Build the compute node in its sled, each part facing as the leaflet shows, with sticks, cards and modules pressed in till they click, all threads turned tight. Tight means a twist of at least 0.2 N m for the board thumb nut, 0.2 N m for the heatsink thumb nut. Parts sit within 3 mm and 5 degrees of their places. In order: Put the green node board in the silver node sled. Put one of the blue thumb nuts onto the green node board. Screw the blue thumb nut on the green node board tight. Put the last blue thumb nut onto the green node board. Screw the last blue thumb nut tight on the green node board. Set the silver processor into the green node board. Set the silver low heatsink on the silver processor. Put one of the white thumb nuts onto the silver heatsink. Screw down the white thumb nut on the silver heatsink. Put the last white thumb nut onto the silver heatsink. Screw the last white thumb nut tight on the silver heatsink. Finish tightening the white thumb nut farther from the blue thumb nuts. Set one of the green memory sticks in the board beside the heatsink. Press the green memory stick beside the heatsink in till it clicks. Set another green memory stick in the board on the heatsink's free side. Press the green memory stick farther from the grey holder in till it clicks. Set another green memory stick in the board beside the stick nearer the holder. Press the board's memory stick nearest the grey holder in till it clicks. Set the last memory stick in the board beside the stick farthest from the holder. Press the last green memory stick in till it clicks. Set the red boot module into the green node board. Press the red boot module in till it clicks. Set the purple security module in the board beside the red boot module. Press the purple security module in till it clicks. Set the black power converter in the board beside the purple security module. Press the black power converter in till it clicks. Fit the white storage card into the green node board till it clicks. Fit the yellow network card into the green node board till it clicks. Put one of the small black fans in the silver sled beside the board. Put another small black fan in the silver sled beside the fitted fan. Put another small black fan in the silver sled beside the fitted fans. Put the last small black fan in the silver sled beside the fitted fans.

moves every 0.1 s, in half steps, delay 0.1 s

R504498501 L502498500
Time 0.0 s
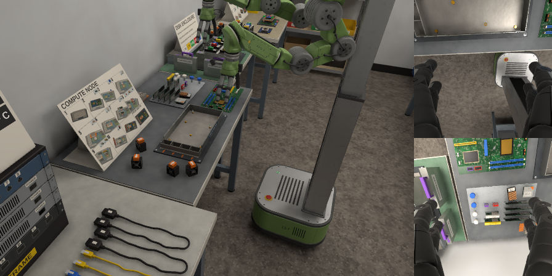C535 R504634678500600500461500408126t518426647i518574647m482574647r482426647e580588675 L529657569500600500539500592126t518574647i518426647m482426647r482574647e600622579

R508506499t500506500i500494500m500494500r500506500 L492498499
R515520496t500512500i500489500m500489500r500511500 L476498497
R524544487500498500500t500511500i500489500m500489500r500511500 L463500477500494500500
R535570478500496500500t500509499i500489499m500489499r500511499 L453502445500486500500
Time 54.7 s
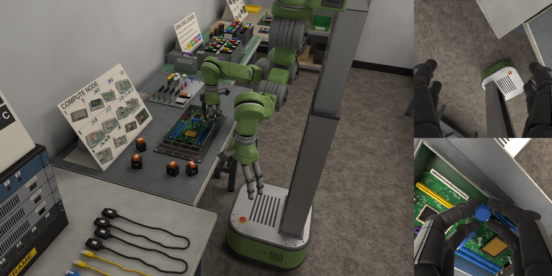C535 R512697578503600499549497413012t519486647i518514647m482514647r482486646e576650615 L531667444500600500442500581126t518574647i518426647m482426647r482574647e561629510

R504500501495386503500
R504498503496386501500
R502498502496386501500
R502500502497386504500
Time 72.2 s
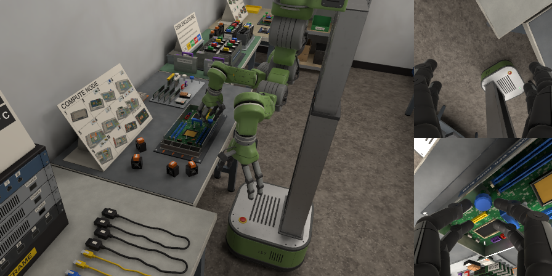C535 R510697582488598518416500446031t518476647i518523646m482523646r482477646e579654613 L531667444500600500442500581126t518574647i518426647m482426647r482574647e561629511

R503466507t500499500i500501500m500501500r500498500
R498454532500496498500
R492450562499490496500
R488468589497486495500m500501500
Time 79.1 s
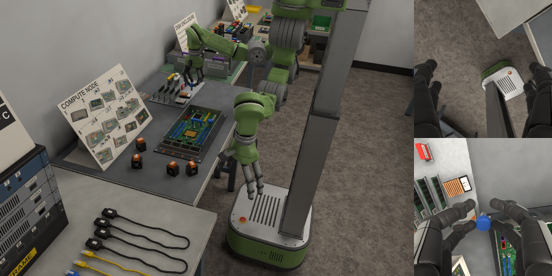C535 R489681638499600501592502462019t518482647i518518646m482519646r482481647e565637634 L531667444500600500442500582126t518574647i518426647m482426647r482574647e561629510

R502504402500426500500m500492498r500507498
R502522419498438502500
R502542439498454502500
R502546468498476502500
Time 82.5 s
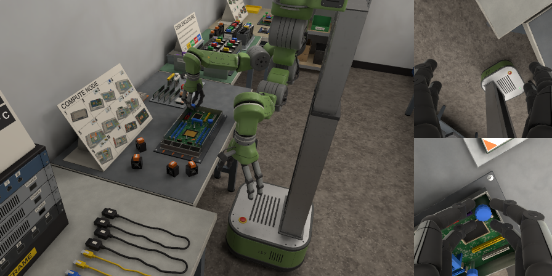C535 R490697611500600509564493576019t518483646i518517646m482518646r482482647e565638622 L531667444500600500442500582126t518574647i518426647m482426647r482574647e561629510

R502498502498384491500t500509497i500486495m500486495r500514495
R502498500500386492500t500521489i500469484m500470484r500530484
R502500500500384490500t500524488i500466481m500467481r500533481
R502500500498384489500t500497503i500506504m500505504r500495504
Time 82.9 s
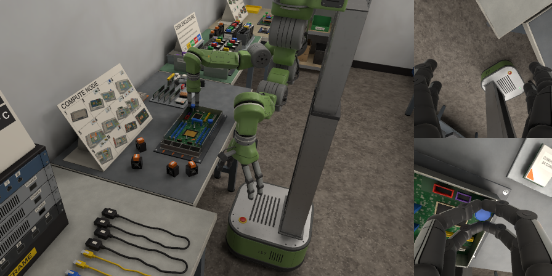C535 R490697611500600509482491598000t518493643i518504641m482505642r482494642e566635622 L531667444500600500442500581126t518574647i518426647m482426647r482574647e561629510

R504502503498392491500t500497504i500505505m500504505r500496505
R504502503499428494500t500498503i500504505
R502504502500476498500t500502501i500500502m500502503r500502501
R502502502501540504500t500505500i500497501m500497501r500505500
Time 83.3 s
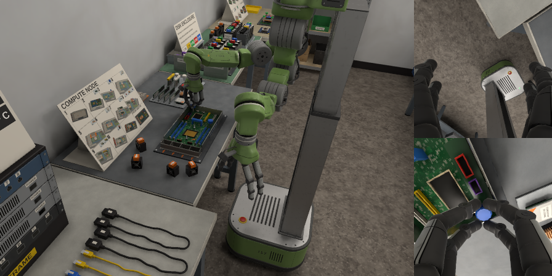C535 R490697611500600508426495567002t518491647i518508646m482508646r482490647e565632622 L532667444500600500442500581126t518574647i518426647m482426647r482574647e561629510

R502500502500588508500t500505500i500496500m500496500r500505500
R502498500500610510500t500512494i500483492m500483491r500517491
R504498501500614510500t500525484i500466476m500464475r500535476
R502500500500614510500t500535472i500454457m500453457r500546457
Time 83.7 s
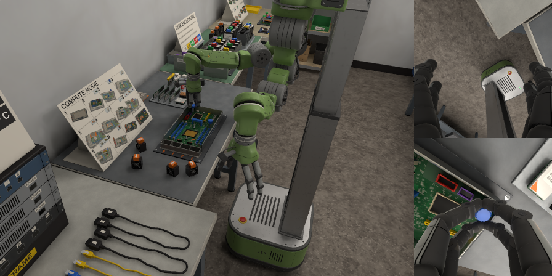C535 R490697611500600509482491598000t518494647i518505646m482506646r482495646e565634622 L531667444500600500442500582126t518574647i518426647m482426647r482574647e561629510

R502498500500614510500t500535473r500545459
R504496501502616511500
R504496501502614511500m500454459
R502496500500614510500i500455459
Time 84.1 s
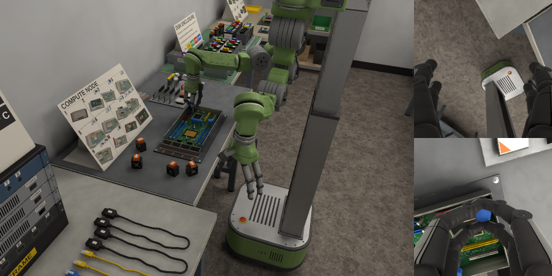C535 R490697611500600509563493577000t519495645i518504645m482505645r482496645e565638622 L531667444500600500442500582126t518574647i518426647m482426647r482574647e561629510

R502496500500614510500
R504498501502614511500
R502498500502614511500
R502498500500614510500
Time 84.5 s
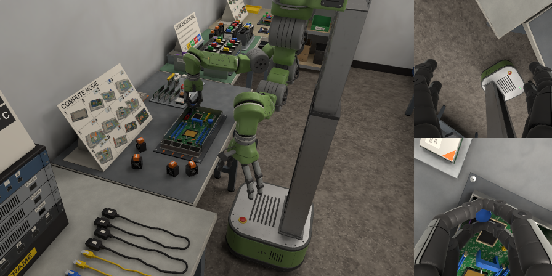C535 R490697611500600509600499502000t519495645i518504645m482505645r482496645e565641622 L531667444500600500442500582126t518574647i518426647m482426647r482574647e561629510

R502498500500614510500
R504498501502614509500
R504498501502614509500
R502498500500614510500
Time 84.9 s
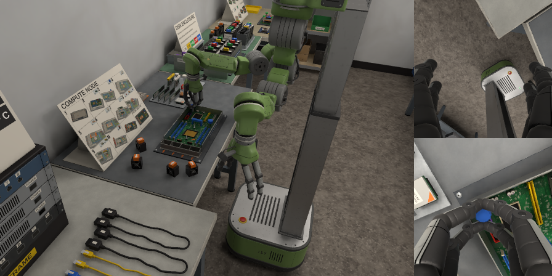C535 R490697611501600509567506426000t519495645i518504645m482505645r482496645e564644622 L531667444500600500442500581126t518574647i518426647m482426647r482574647e561629510

R502496500500614510500
R504496501500614510500
R504498501502614511500
R502498500502614509500
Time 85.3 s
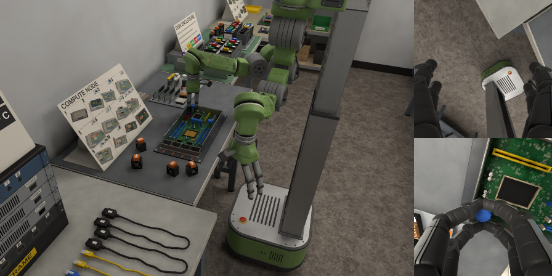C535 R490697611501600509476509403000t519496645i518504645m482505645r482496645e564647622 L531667444500600500442500581126t518574647i518426647m482426647r482574647e561629510

R502498500500614510500
R504496501500614510500
R504496501500614510500
R502498500502614511500
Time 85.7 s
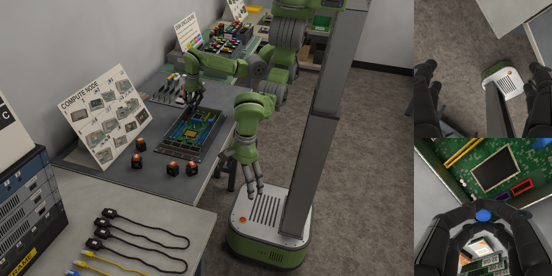C535 R490697611501600508411505455000t519496645i518504645m482505645r482496645e564649622 L531667444500600500442500581126t518574647i518426647m482426647r482574647e561629510

R502498500502614511500
R504498501502614511500
R504498501500606510500t500533475i500455460m500455460r500544461
R502498500501570506500t500524483i500464473m500464473r500535474
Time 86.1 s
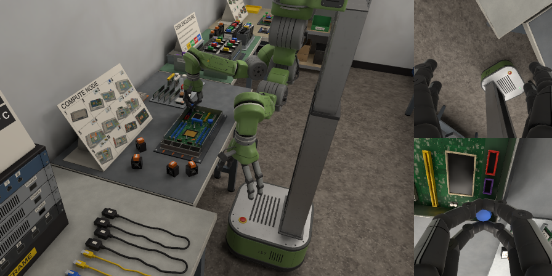C535 R490697611501600508404498528000t519496645i518504645m482505645r482496645e563650622 L531667444500600500442500581126t518574647i518426647m482426647r482574647e561629510

R502498500502530502500t500506495i500487492m500487492r500512493
Rt500492501i500507501m500506501r500492501
R504498501500502500500t500491501i500510501m500508501r500490501
Rr500491502
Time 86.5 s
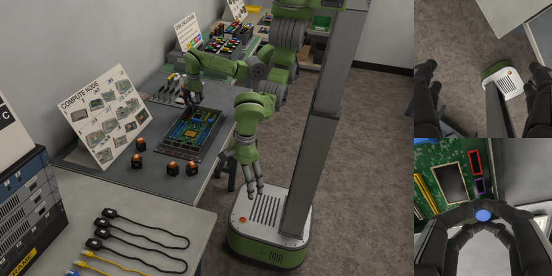C535 R490697611501600508413497548000t519491645i518506645m482508646r482494645e563651622 L531667444500600500442500582126t518574647i518426647m482426647r482574647e561629510

Ri500508502m500506501r500494502
R502498502500492500500i500504501m500503500
R502498502498452498500i500501500m500501500r500499500
R502496500499410494500
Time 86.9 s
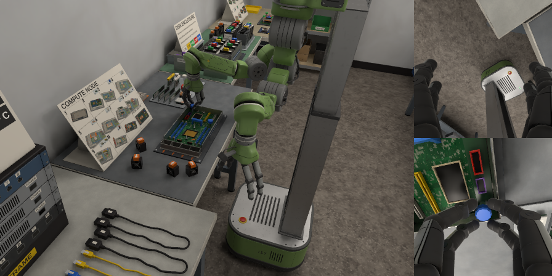C535 R490697611500600508406498535013t519486646i518515647m482514646r482486647e564651622 L531667444500600500442500581126t518574647i518426647m482426647r482574647e561629510

R502496500500390490500
R502498500500386490500
R502500500498386489500
R502500500498386489500
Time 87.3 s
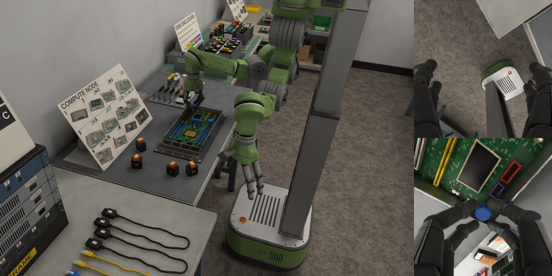C535 R490697611501600508407504464013t519486646i518514646m482514646r482486647e563649622 L531667444500600500442500582126t518574647i518426647m482426647r482574647e561629510

R502498502500386492500
R502498502500386492500
R504498501500386490500
R504498501500386490500
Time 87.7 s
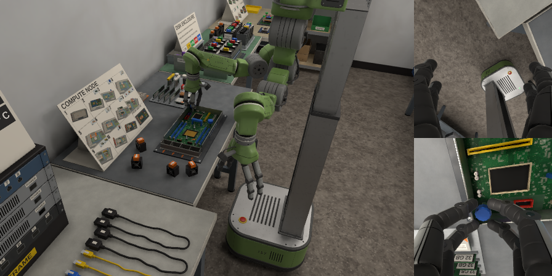C535 R490697611501600509467508406013t519486646i518514646m482514646r482486647e564648622 L531667444500600500442500582126t518574647i518426647m482426647r482574647e561629510

R502498500498386489500
R502500500498386489500
R502498502500386492500
R504500501500386490500
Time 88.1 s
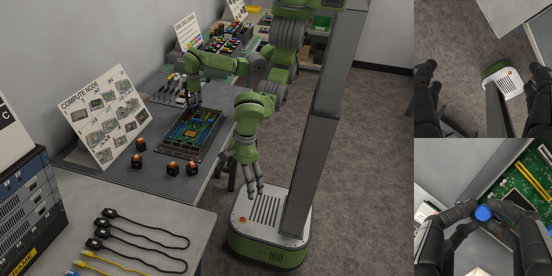C535 R490697611501600509551507414013t519486646i518514646m482514646r482486646e564646622 L531667444500600500442500581126t518574647i518426647m482426647r482574647e561629510

R504500501500386490500
R502498500498386489500
R502498500498386489500
R502498500498386491500
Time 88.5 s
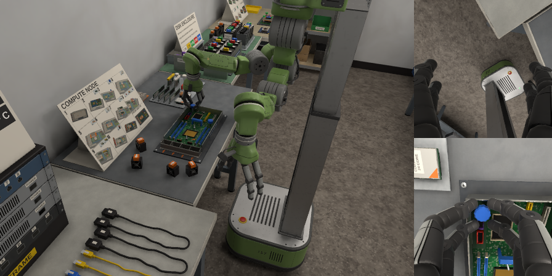C535 R490697611501600509598500483013t519486646i518514646m482514646r482486646e564643622 L531667444500600500442500581126t518574647i518426647m482426647r482574647e561629510

R504498501498386491500
R504498503500386492500
R502498502500386492500
R502500500500386490500
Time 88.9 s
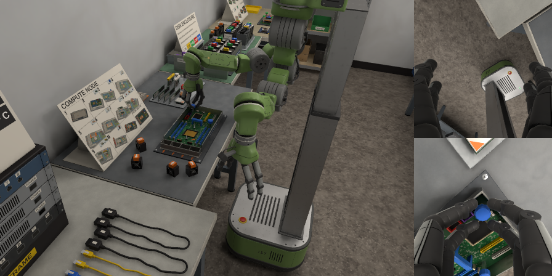C535 R490697611500600509577494563013t519486646i518514646m482514646r482486646e565641622 L531667444500600500442500581126t518574647i518426647m482426647r482574647e561629510

R502498500500386490500
R502498500498388489500
R502500502498386491500
R502500502498386491500t500502500i500498500m500497500r500503500
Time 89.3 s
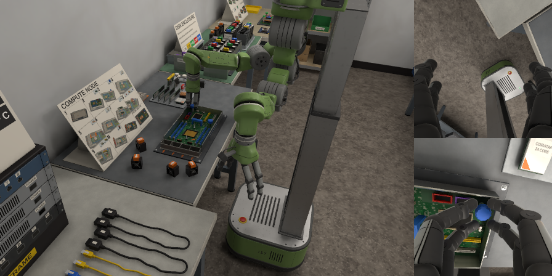C535 R490697611501600509502491600013t519486646i518514646m482514646r482486646e565638622 L531667444500600500442500581126t518574647i518426647m482426647r482574647e561629510

R502500500498386489500t500504500i500496500m500495500r500505500
R504500501500394492500
R504500503499430496500t500504500i500496500m500495500r500505500e502484500 Le500502500
R502500502500478498500t500504500i500496500m500495500r500505500
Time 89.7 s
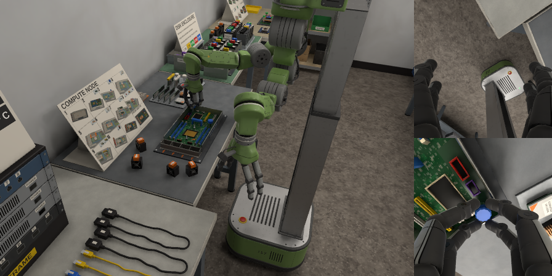C535 R490697611500600508430494571006t519489646i518511646m482510647r482490647e565635622 L531667444500600500442500581126t518574647i518426647m482426647r482574647e561629510

R502498500501540504500i500496500m500495500r500505500
R502498500500588508500t500504500i500495500
R502498500500610510500t500504500
R502500500500614510500t500513494i500481490m500478489r500521489
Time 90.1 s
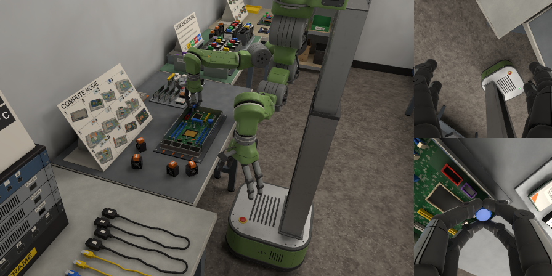C535 R490697611500600509471492595000t519493647i518507647m482507648r482494647e565635622 L531667444500600500442500581126t518574647i518426647m482426647r482574647e561629510

R504500501500614510500t500527483i500463473m500460471r500539472
R504500503500616510500t499536472i500453456m500450454r500548455
R502498500500616510500i500454458
R502498500502614511500t499534474r500547456
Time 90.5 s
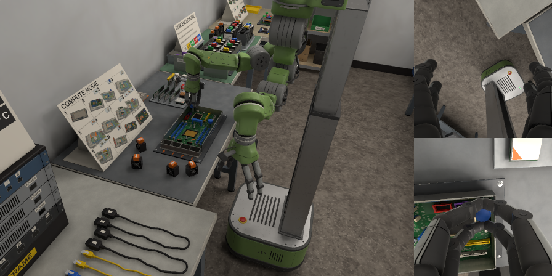C535 R490697611500600509545492589000t519496645i518505646m482505647r482496646e565638622 L531667444500600500442500582126t518574647i518426647m482426647r482574647e561629510

R504498501502614511500m500452455
R504498501500614510500r500546457
R502498500500614510500
R502498500502614511500
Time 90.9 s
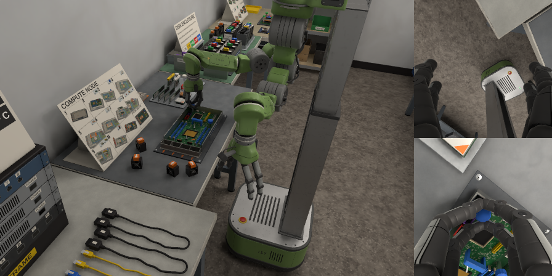C535 R490697611501600509597497523000t519496645i518505646m482505646r482496646e565641622 L531667444500600500442500582126t518574647i518426647m482426647r482574647e561629510

R502498500502614511500
R502498500500614510500
R502498500500614508500
R502498500502614509500
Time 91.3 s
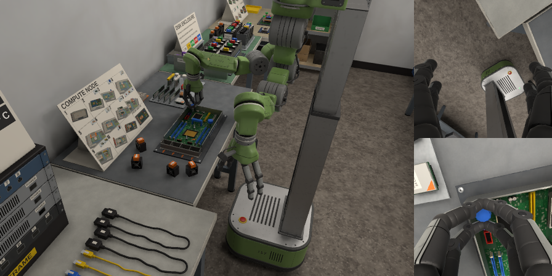C535 R490697611501600509575505434000t519496645i518505646m482505646r482496646e564644622 L531667444500600500442500582126t518574647i518426647m482426647r482574647e561629510

R502498500502614511500
R504498501500614510500
R504498501500614510500
R502498500502614511500
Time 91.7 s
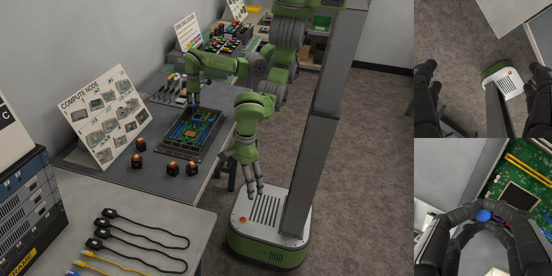C535 R490697611501600508509508401000t519496645i518505645m482505646r482496646e564646622 L531667444500600500442500582126t518574647i518426647m482426647r482574647e561629510

R504498501502614511500
R504498501500614510500
R502498500500614510500
R504498501500616510500
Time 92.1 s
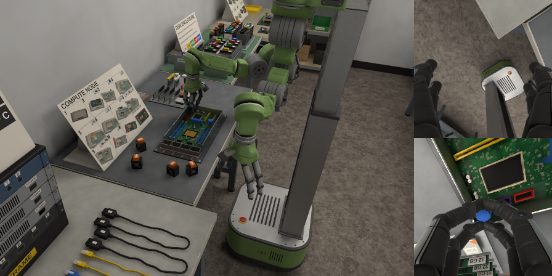C535 R490697611501600508430507429000t519496645i518505646m482505646r482496646e564648622 L531667444500600500442500582126t518574647i518426647m482426647r482574647e561629510

R504498501500616510500
R504498501502614511500t500533475
R502496500502612511500
R504498501500606510500t500532475i500455459m500452456r500546457
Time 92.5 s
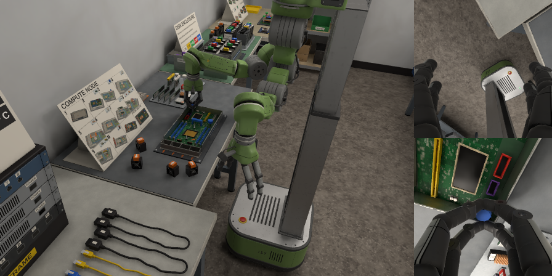C535 R490697611501600508400500507000t519496645i518505646m482505646r482497646e564650622 L531667444500600500442500581126t518574647i518426647m482426647r482574647e561629510

R504498501501570506500t499524483i500464472m500461470r500537471
R502498500502532502500t499506496i500487492m500486491r500512492
Rt499492501i500506500m500506499r500492500
Rt500491502i500509501m500508500r500490501
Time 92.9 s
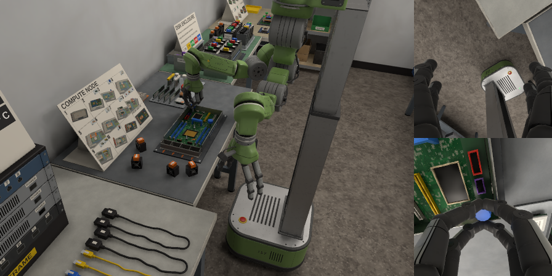C535 R490697611501600509413496549000t519494645i518505645m482506646r482496646e564650622 L531667444500600500442500581126t518574647i518426647m482426647r482574647e561629510

hold
Rt500496501i500507502m500505501r500493502
R504498501498492500500r500497500
R502498502499452496500i500501500
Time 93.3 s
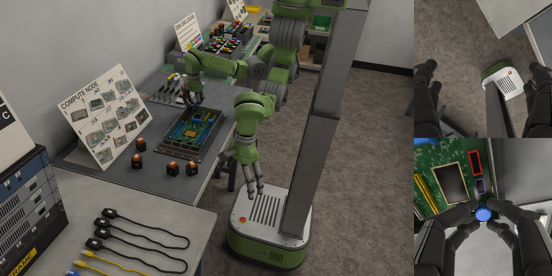C535 R490697611500600509412496548011t519486647i518513647m482513646r482487647e564650622 L531667444500600500442500581126t518574647i518426647m482426647r482574647e561629510

R502496502500410492500
R502496500500390492500
R502498500498386491500
R504500501498386489500
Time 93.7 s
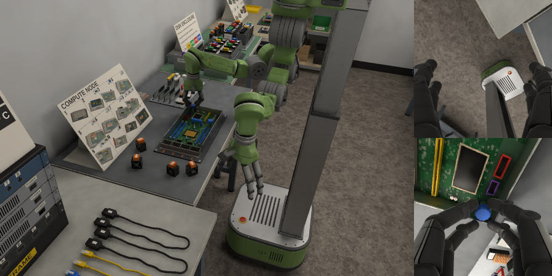C535 R490697611500600508401502484012t518486647i518514646m482514647r482486646e564650622 L531667444500600500442500581126t518574647i518426647m482426647r482574647e561629510

R502498502500386490500
R502498502500386490500
R502500500500386490500
R502500500498386491500
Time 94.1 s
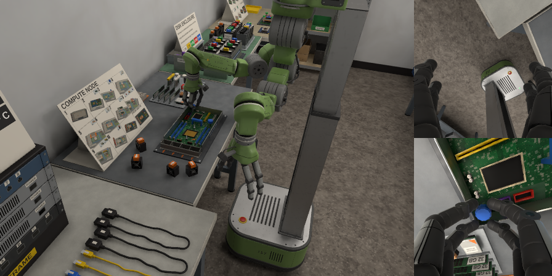C535 R490697611501600509448508415012t518486647i518514646m482514647r482486646e563648622 L531667444500600500442500581126t518574647i518426647m482426647r482574647e561629510

R504498501498386491500
R504498501500386490500
R502498500500386490500
R502500502500386490500
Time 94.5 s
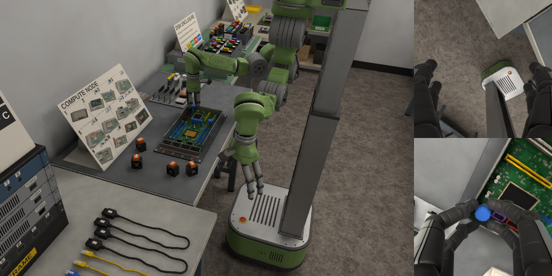C535 R490697611501600509542507409012t518486647i518514646m482514647r482486646e564646622 L531667444500600500442500581126t518574647i518426647m482426647r482574647e561629510

R502498502500388492500
R502498500498386491500
R504498501498386489500
R502498500500386490500
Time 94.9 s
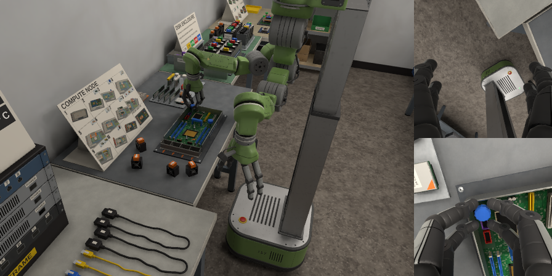C535 R490697611501600509596501472012t518486647i518514646m482514647r482486646e564644622 L531667444500600500442500581126t518574647i518426647m482426647r482574647e561629510

R502500500500386492500
R502498500498386491500
R502498502498386489500
R504498503500386490500
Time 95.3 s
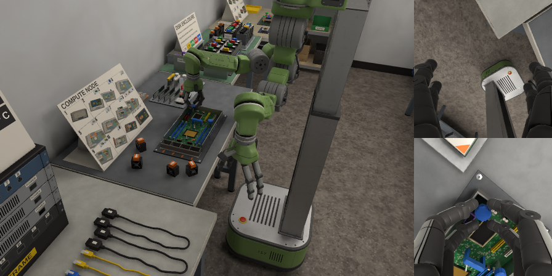C535 R490697611501600509589495545012t518486647i518514646m482514647r482486646e565642622 L531667444500600500442500581126t518574647i518426647m482426647r482574647e561629510

R502498500500386492500
R502498500498386491500
R502498500498386489500
R504500501500386490500
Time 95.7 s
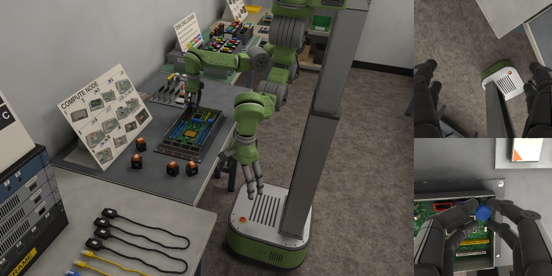C535 R490697611500600509523491597012t518486647i518514646m482514647r482486646e565639622 L531667444500600500442500581126t518574647i518426647m482426647r482574647e561629510

R504500503500386492500t500503500i500498500m500497500r500502500
R502500502498388491500t500505500i500496500m500495500r500504500
R502500500498394491500t500505500i500496500r500504500
R504502501499430494500t500505500i500496500m500495500r500504500
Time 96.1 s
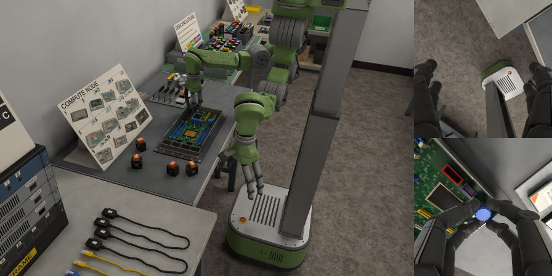C535 R490697611500600508442493581006t519490647i518512646m482511647r482488646e565636622 L531667444500600500442500581126t518574647i518426647m482426647r482574647e561629510

R502500500500478498500t500505500i500496500m500495500r500504500
R502498502501538504500t500502500i500496500m500495500r500504500
R502498500500588508500t500499500i500495500r500505500
R502500500500612510500t500502499i500499499r500501499
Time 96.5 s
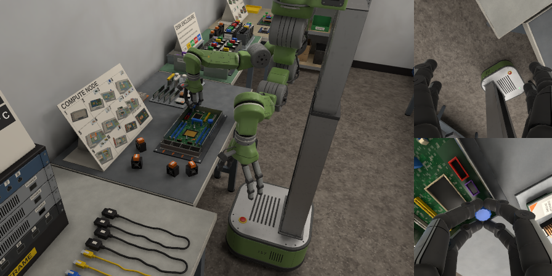C535 R490697611500600509443493582000t519493647i518508647m482507647r482492647e565635622 L531667444500600500442500581126t518574647i518426647m482426647r482574647e561629510

R502500500500614510500t500517492i500480489m500478488r500520489
R502500500500614510500t500530482i500464473m500461471r500537473
R502498500500614510500t500537472i500454458m500453455r500546459
R504498501502614511500i500454459m500453457r500544461
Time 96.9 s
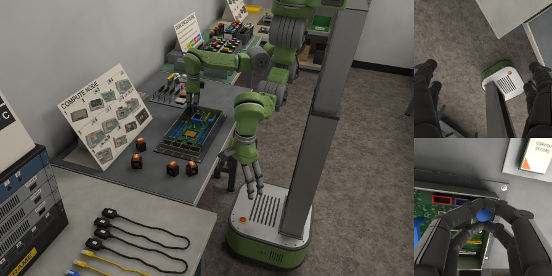C535 R490697611500600509525492596000t519496646i518506645m482505646r482496645e565639622 L531667444500600500442500582126t518574647i518426647m482426647r482574647e561629510

R502498500502614511500
R502496500500614510500i500455460
R504496501500614510500
R504498501500614510500
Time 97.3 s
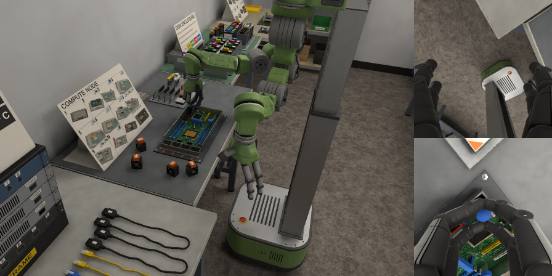C535 R490697611500600509590496544000t519496646i518505645m482505646r482496644e565642622 L531667444500600500442500582126t518574647i518426647m482426647r482574647e561629510

R502498500502614511500
R502498500502614509500
R502498500500614510500
R504498501500614510500
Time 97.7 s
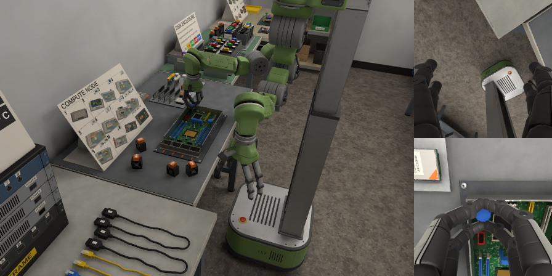C535 R490697611501600509592503460000t519497646i518505645m482505646r482496644e564644622 L531667444500600500442500582126t518574647i518426647m482426647r482574647e561629510

R504498501502614511500
R502498500502614511500
R502498500500614510500
R504498501500614510500
